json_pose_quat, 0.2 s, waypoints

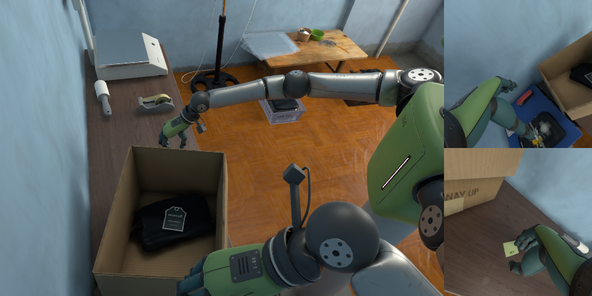R 752 -113 49, -4 -3 -100, 87 49 -5, 35, tips 15 21 125, 21 72 125, 4 72 125, -13 72 121, -28 74 109. L 453 452 442, 0 0 -100, -94 -34 0, 96, tips 15 12 123, 21 -106 124, 4 -106 125, -13 -107 122, -28 -104 102. Camera 462 607 925, 10 -66 -74, -96 -25 9
{"right": {"position": [0.752, -0.113, 0.049], "rotation": [0.008, -0.504, -0.863, 0.023], "gripper": 0.035, "thumb": [0.015, 0.021, 0.125], "index": [0.021, 0.072, 0.125], "middle": [0.004, 0.072, 0.125], "ring": [-0.013, 0.072, 0.121], "little": [-0.028, 0.074, 0.109]}, "left": {"position": [0.453, 0.452, 0.442], "rotation": [0.000, 0.819, -0.574, 0.000], "gripper": 0.096, "thumb": [0.015, 0.012, 0.123], "index": [0.021, -0.106, 0.124], "middle": [0.004, -0.106, 0.125], "ring": [-0.013, -0.107, 0.122], "little": [-0.028, -0.104, 0.102]}}

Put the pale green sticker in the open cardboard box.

{"right": {"position": [0.751, -0.112, 0.019], "rotation": [0.007, -0.504, -0.863, 0.023], "thumb": [0.015, 0.022, 0.125], "index": [0.021, 0.071, 0.126], "middle": [0.004, 0.071, 0.125], "ring": [-0.012, 0.072, 0.121], "little": [-0.027, 0.074, 0.109]}}
